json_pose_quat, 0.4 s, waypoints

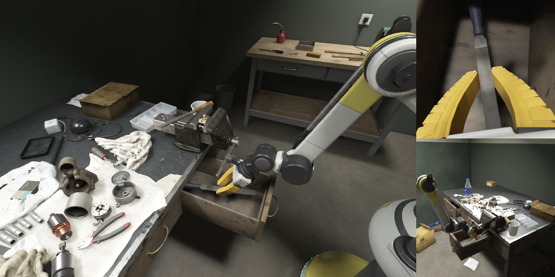R 367 572 707, 24 50 -84, 96 -26 11, 21. Camera -146 696 1390, 77 -11 -62, -15 -99 0
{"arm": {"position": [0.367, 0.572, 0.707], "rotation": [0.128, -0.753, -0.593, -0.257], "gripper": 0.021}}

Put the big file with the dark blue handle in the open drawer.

{"arm": {"position": [0.381, 0.588, 0.673], "rotation": [0.169, -0.775, -0.560, -0.237], "gripper": 0.006}}
